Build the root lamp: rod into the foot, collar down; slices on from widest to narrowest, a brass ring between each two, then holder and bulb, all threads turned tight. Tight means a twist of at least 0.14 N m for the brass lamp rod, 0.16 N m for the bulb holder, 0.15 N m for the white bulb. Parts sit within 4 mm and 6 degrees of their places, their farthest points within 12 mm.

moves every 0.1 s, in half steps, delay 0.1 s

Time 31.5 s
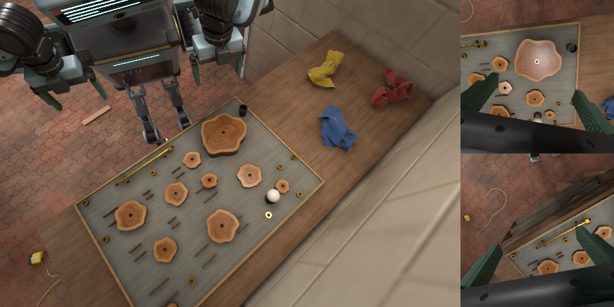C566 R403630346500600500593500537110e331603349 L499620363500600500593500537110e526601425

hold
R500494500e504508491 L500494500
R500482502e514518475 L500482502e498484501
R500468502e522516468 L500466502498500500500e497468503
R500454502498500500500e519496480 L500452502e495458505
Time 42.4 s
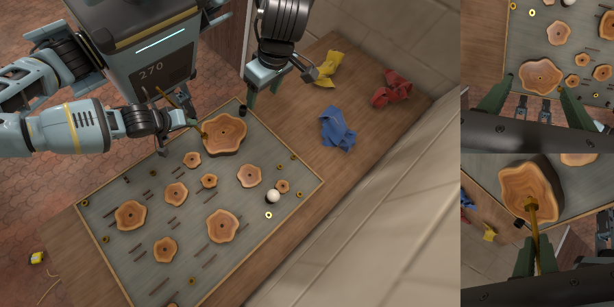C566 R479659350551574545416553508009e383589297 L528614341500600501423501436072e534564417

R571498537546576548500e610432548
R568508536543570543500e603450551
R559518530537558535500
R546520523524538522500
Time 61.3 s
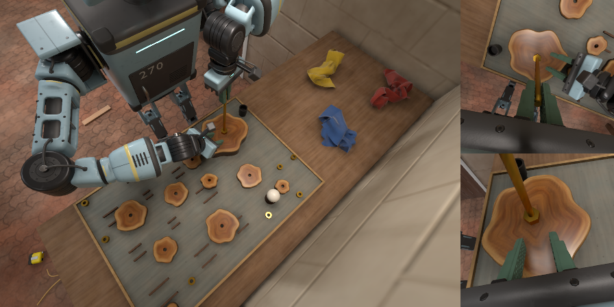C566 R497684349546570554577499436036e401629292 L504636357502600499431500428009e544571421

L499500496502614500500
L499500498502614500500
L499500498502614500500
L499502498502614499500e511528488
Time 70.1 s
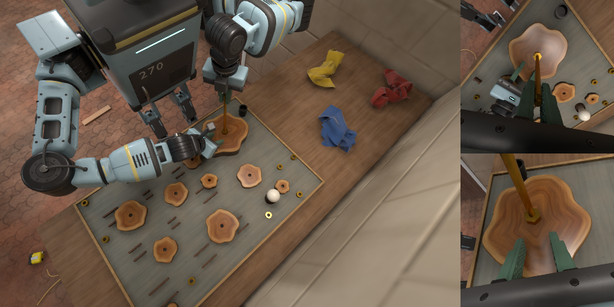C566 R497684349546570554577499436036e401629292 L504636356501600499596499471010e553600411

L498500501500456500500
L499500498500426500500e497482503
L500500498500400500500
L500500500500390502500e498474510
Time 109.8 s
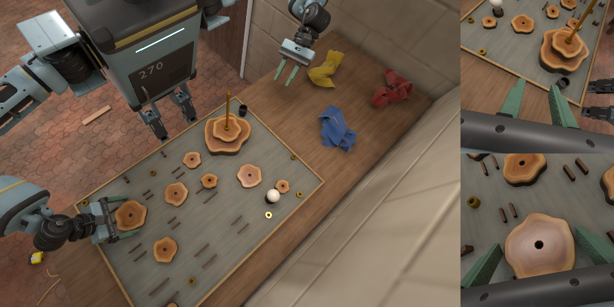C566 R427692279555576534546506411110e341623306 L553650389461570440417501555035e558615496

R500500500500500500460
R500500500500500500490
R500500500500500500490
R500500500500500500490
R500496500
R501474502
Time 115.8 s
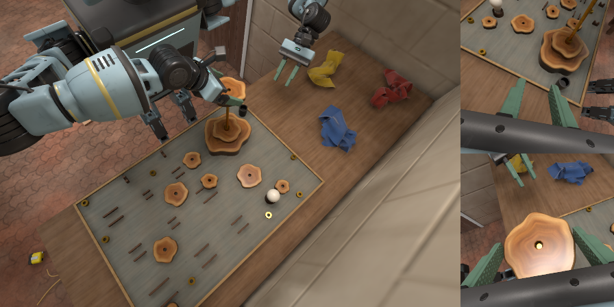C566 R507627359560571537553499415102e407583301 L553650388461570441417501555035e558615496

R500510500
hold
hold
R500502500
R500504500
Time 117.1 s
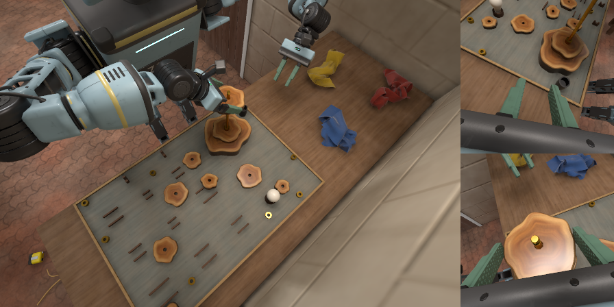C566 R507638359560571537553499415102e408587299 L553651388461570441417501555035e558615496

R500590500e520526494
R498590500 L500496500500500500500
R498594500 L500504500
R500582500
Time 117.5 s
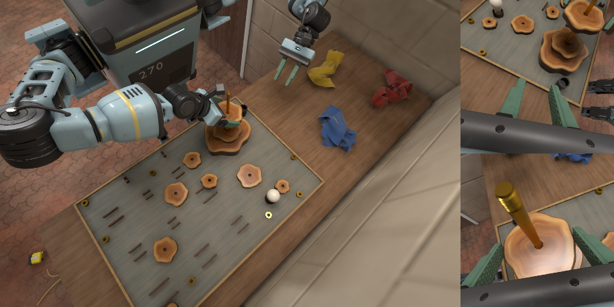C566 R507658359560571537553499415102e413593298 L553650389461570441417500555035e558614496

R500568498
R498550500e513534497
R498532500e507520497
R500514500
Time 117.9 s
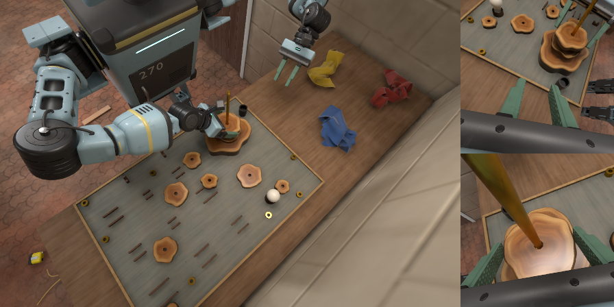C566 R507673359560571537553500415102e417603297 L553650388461570441417500555035e558614496

hold
hold
hold
R500504498498500501510
hold
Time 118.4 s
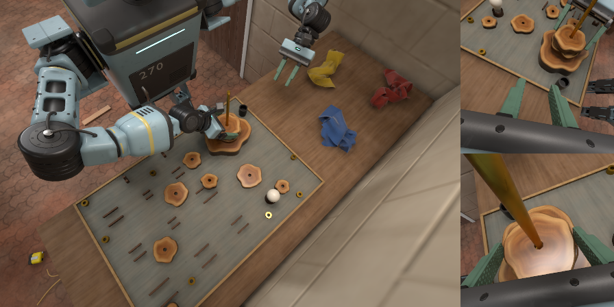C566 R507674359560570537553500415102e417604296 L553650388461570441417500555035e558614496

hold
R500498500500500500500
hold
hold
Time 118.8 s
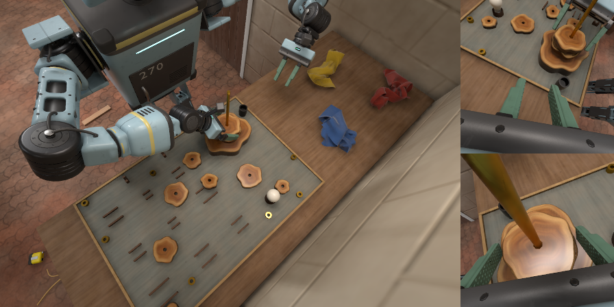C566 R507675359560571537553499415110e417604296 L553650388461570441417500555035e558615496

R493490496
R478474487
R462466477500494500500
R450470470500488500500
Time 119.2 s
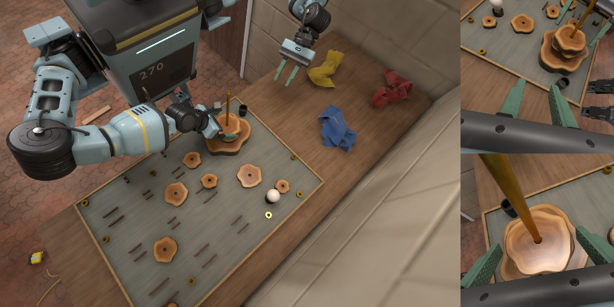C566 R504671357560571537553499415110e414602296 L553650388461570441417500555035e558615496

R441478464500482500500e415516478
R430496455500478500500e394572469
R420514448502474500500
R416520446500472500500
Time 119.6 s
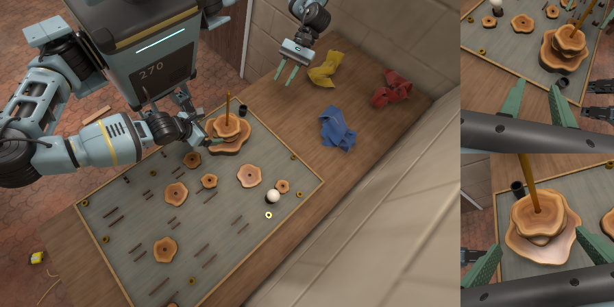C566 R489668348554571545565499424110e396605292 L553650388461570441417500555035e558614496

R416520446500472500500
R416520446500474500500
R416520446500474500500
R416520446500474500500
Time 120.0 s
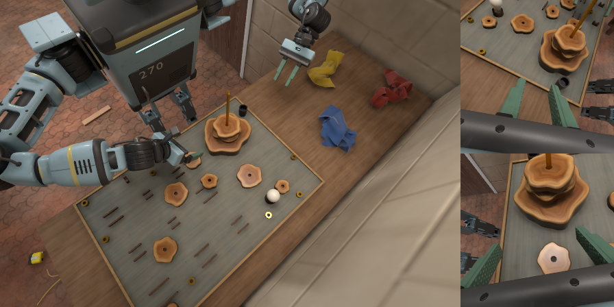C566 R471672336544571555578499438110e374617292 L553650388461570441417500555035e558614496

R417520444500472502500e447510514
R417520444498472501500e451504515
R418520446498474500500e455506516
R424520449500476500500e468504513
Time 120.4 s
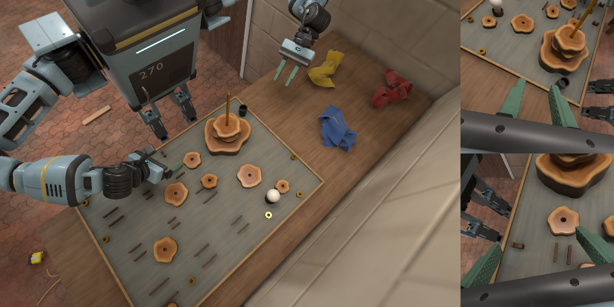C566 R452677324532571563589499455110e360621296 L553650388461570441417500555035e558614496

R432520455500478502500
R447514463500486502500
R463510473500492502500
R480506487
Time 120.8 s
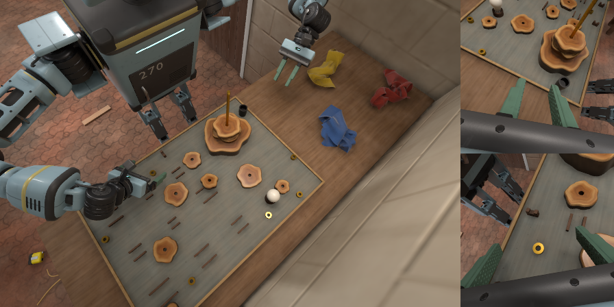C566 R438680315524570567594499467110e354622299 L553650388461570441417500555035e558614496

R495502497
hold
hold
hold
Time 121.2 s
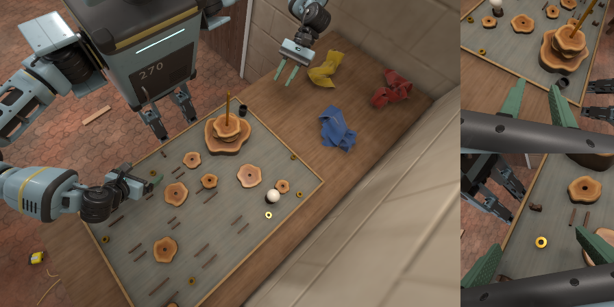C566 R437680314523571567595500468110e353622299 L553650388461570441417500555035e558614496

R502502500500500500460
R504508507500500500460
R505514515500500500460
R504520517500500500460
R505522514500500500460
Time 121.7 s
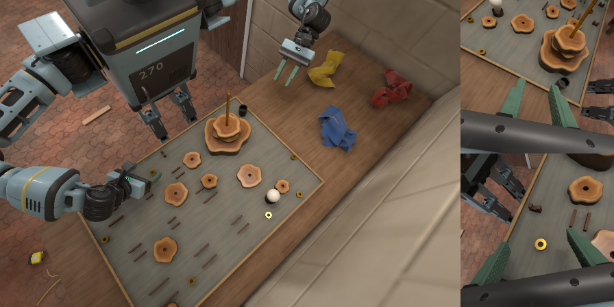C566 R437682315523571567595500468077e353622299 L553650388461570441417500555035e558614496

R504524509498500500469
R503526507
R501526504
R500526500
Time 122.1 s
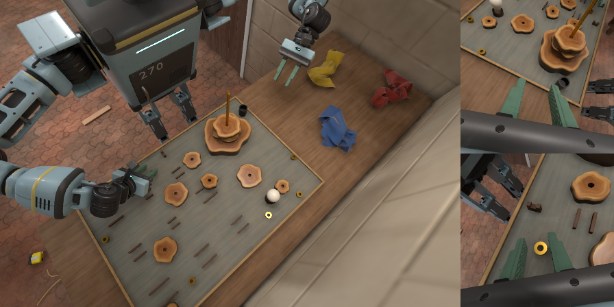C566 R438687318523571566595500468032e354624298 L553650388461570441417500555035e558614496

R500526498
R500524500
R500514500
hold
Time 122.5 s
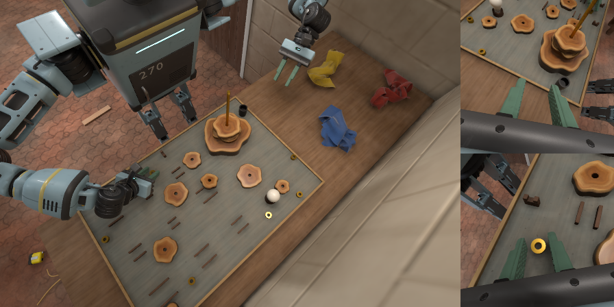C566 R438693318523571566595499468032e355626298 L553650388461570441417500555035e558614496

hold
hold
R500500500500500500468
hold
hold
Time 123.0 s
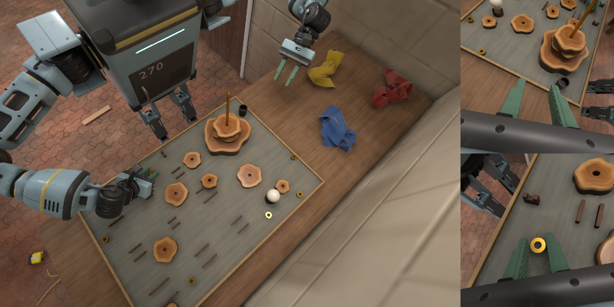C566 R438693318523571566595499468020e356626298 L553650388461570441417500555035e558614496

hold
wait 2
R500486500
R501460502
R516438510e500476498
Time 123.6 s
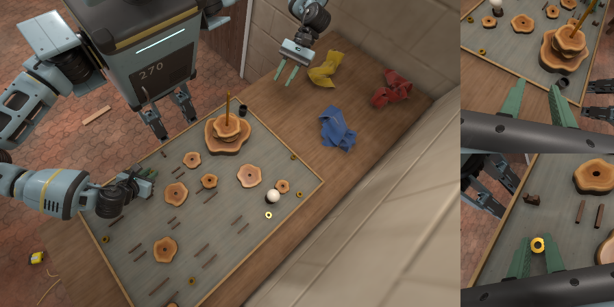C566 R438692318523571566595499468019e355626298 L553650388461570441417500555035e558614496

R538428523
R556424534
R565424540
R566426542
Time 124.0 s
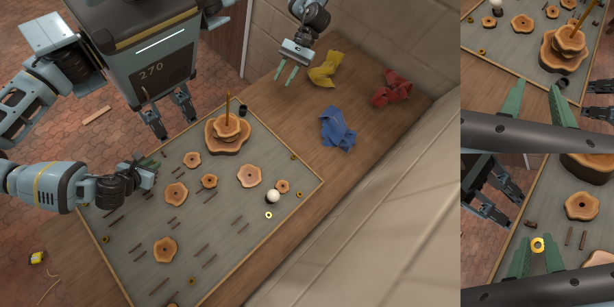C566 R446677322523571566595499468019e358621296 L553650388461570441417500555035e558614496

R567426540e559470483
R567426540e561464485
R568426543e564464488
R566426542e565464493
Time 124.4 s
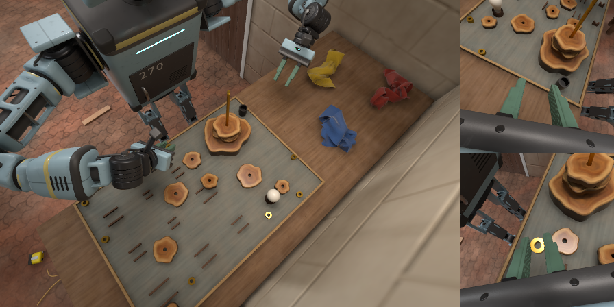C566 R460661331522572566595500468019e371614293 L553650388461570441417500555035e558615496

R567426540e571466496
R567426540e572462500
R567428540e575462505
R569424541e573456511
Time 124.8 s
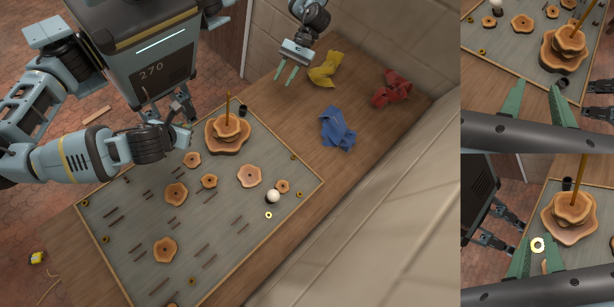C566 R475645340522572566595500468019e387606291 L553651388461570441417500555035e558615496

R567426540e570454516
R566428542
R568430543
R570448543
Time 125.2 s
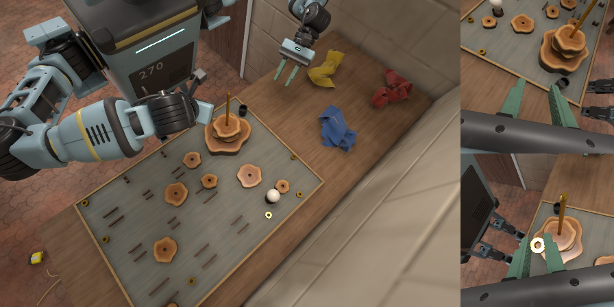C566 R490628349522572566595500468019e403596295 L553650388461570441417500555035e558614496

R569470541
R554494533e552488522
R532514520
R515518508
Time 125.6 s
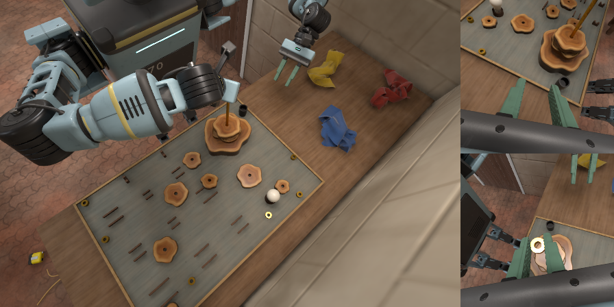C566 R505621358522572566595500468019e418592301 L553651388461570441417500555035e558614496

R504512501
hold
R498502500500498500500
hold
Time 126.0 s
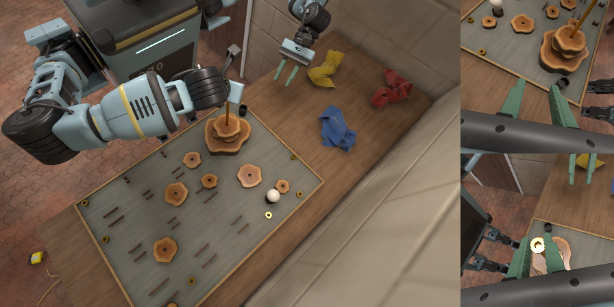C566 R506624359523571566595499468019e420593301 L553650388461570441417500555035e558614496

hold
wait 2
R500502502
R500506502
R500512500
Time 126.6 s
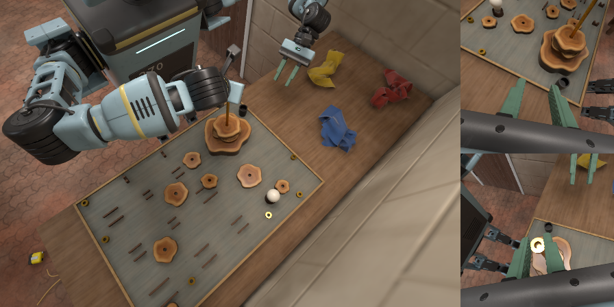C566 R506624359522571566595499469019e420593301 L553650388461570441417500555035e558614496

R500510498
R500506500
R500502500
hold
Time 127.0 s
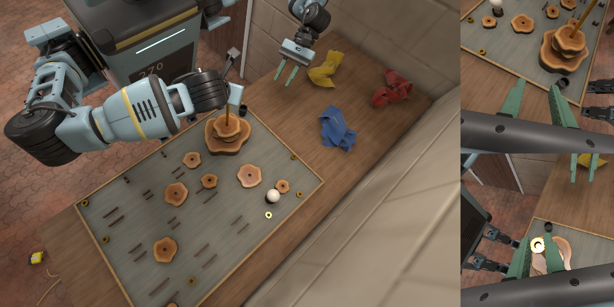C566 R506626359522571566595499469019e420594301 L553650388461570441417500555035e558614496

hold
R500502500
R500506500
R500512500
R500516500
hold
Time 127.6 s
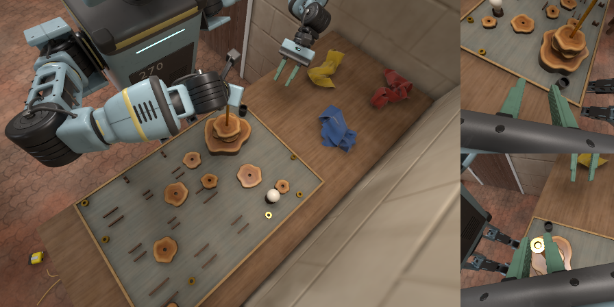C566 R506627359522571566595500469019e420595300 L553650388461570441417500555035e558614496

hold
R500500500
hold
R500504500
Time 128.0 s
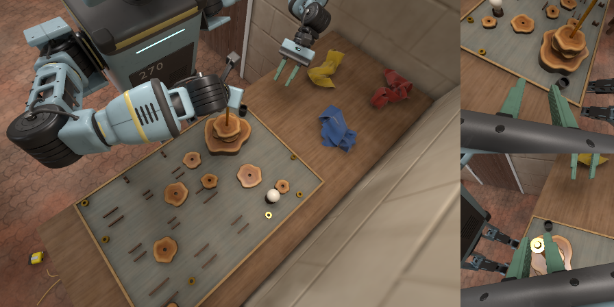C566 R506629359522571566595500469019e420595300 L553650388461570441417500555035e558614496

R500518500
R500538500
R500558500
R500572498e500530492
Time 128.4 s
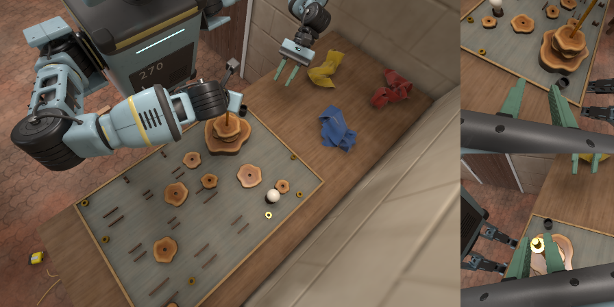C566 R506635359522571566595500469019e420598299 L553650388461570441417500555035e558614496

R500582498e502534492
R500586500e502540492
R500590500e505542495
R500586500
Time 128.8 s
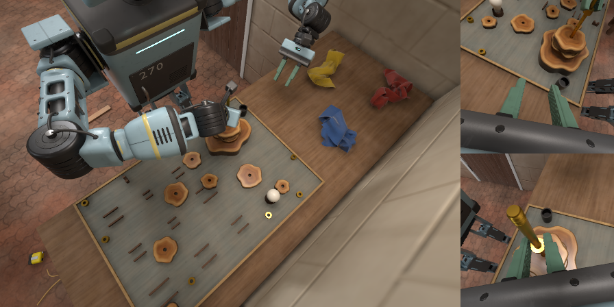C566 R506653359522571567595500469019e421606298 L553650388461570441417500555035e558615496

R500576500
R498564500
R499546498
R500530500
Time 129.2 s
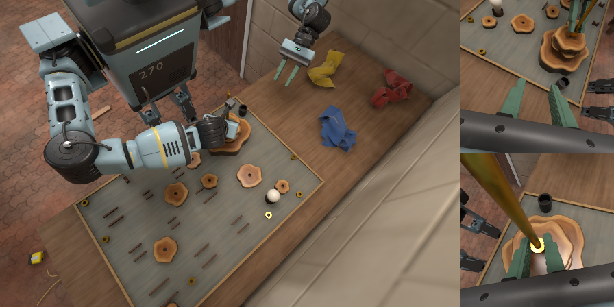C566 R506669359522571567595500469019e422615297 L553650388461570441417500555035e558614496

R500514500
hold
hold
R500504500500500502516 L493512476500500500540
L487522450500502500540
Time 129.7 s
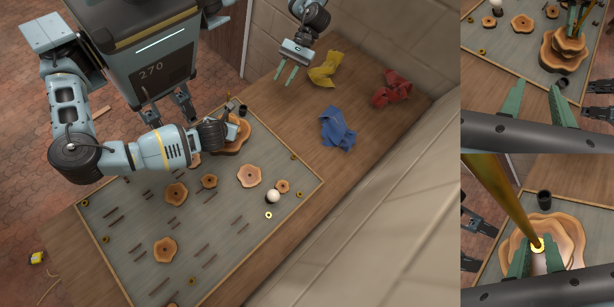C566 R506671359523571567595499469019e422617297 L553650388461570441417500555035e558614496

L479530429500506500540
R499496496 L476534416500512500540
R494480480500502500500 L472538409500514500540
R486462462500508498500 L470538407500516500530
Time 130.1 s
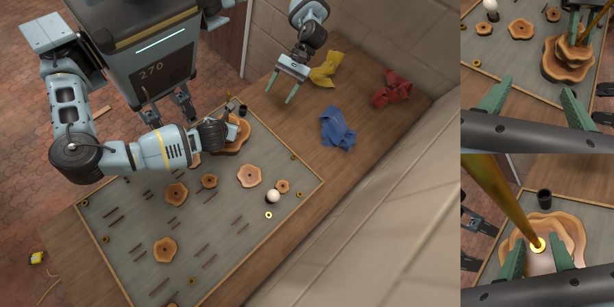C566 R506671359522571567595500469035e422617297 L549657374458571443420500559079e564610481

R473454447500528498500 L470538407498516500500e518496389
R460454435500548500500e403444477 L471538405498516500500
R445462428500560500500 L470538407500516498500
R433472425500564500500 L470540407500514500500
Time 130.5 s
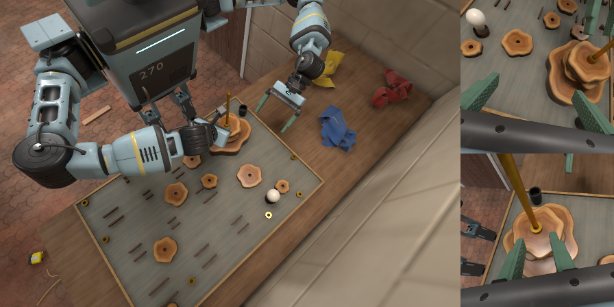C566 R501662348535571560587499450035e408609293 L543665353451571449428500569109e568610457

R427478425500564500500 L472540407500514500500
R429476426502560500500 L474538408498514500500
R429476426502542500500e385484518 L475536414498514500500
R427478427500522500500e395510521 L477534423500512500500
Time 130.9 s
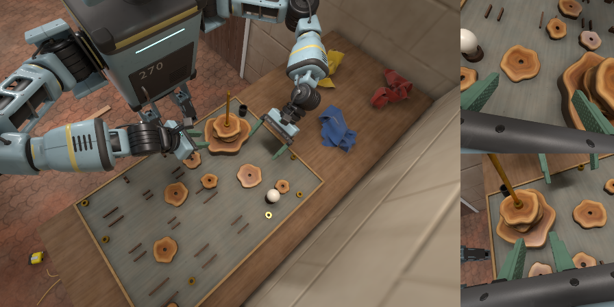C566 R485656331560571537553499416035e379598294 L537674333446571455436500577109e565616432

R430480430e407526519 L482526436500508498500
R438480438e426528520 L486518454499504498500
R452486452 L493512478498502500500
R465486465 L499500494
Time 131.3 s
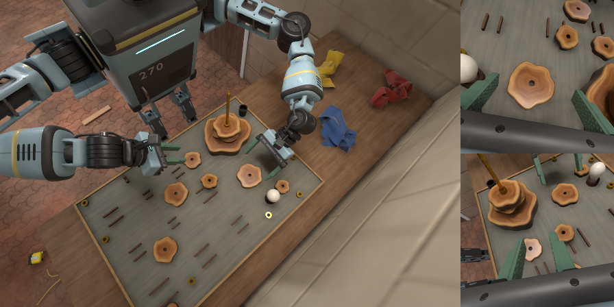C566 R470652316564571531545499411035e358603298 L532680319443571459442501582109e559623416

R482496481
hold
hold
hold
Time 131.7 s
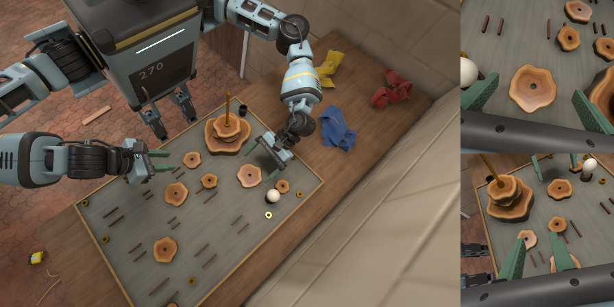C566 R465650311563571531545499411035e353605300 L532680318443571459442501582109e558623415

L488514491500500500495
L475530482
L477544482
L488548489
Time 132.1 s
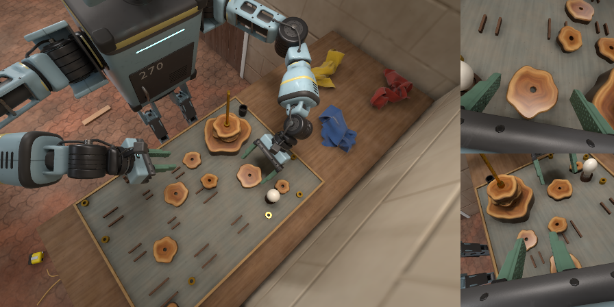C566 R465650311563571531545499411035e353605300 L529684316443571459442501582104e557625412

L497544497
L498532500
L500516500
hold
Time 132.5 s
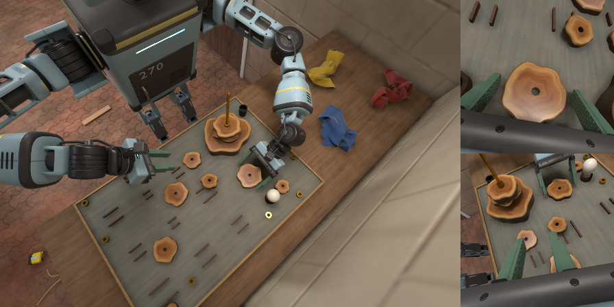C566 R465650311563571531545499411035e353605300 L528693314443571459442501582104e555631410

hold
L500500500502500500460
L500500500502500500460
L500500500500500500460
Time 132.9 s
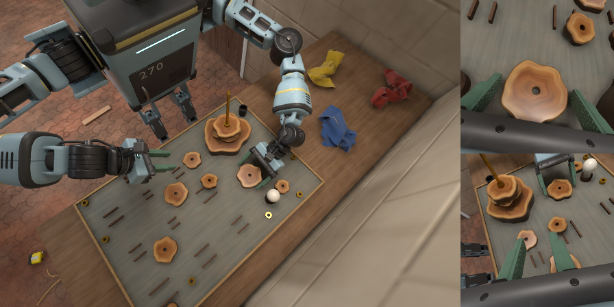C566 R465650311563571531545499411035e353605300 L528693315443571459442500582095e554631410

L500500500498500500490
L500500500500500500490
L500500500500500500490
L500496500
L500474500e505476503
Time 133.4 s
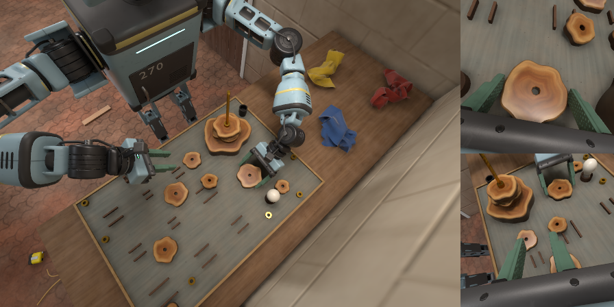C566 R465650311563571531545499411035e353605300 L528693315443571459442500582094e554631410

L500446502
L495422511
L489410520
L488402526
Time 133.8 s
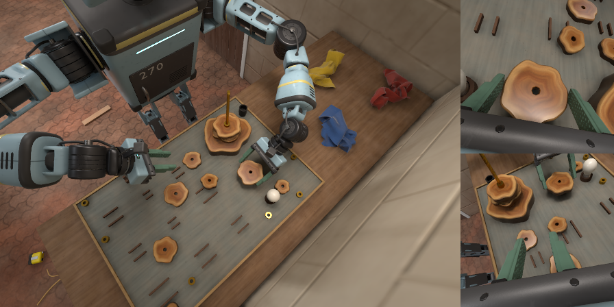C566 R465650311563571531545499411035e353605300 L527683315443571459442501582094e557624412

L485400529
L483400531500498500500e512434538
L483400531e506434534
L482400533e504440536
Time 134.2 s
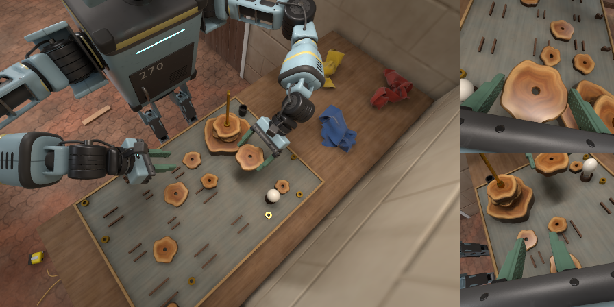C566 R465650311563571531545499411035e353605300 L524661322443571458441501581094e560610420

L482404535e502446535
L481406539e501448539
L478404540e499450541
L475408546500498502500e498452545
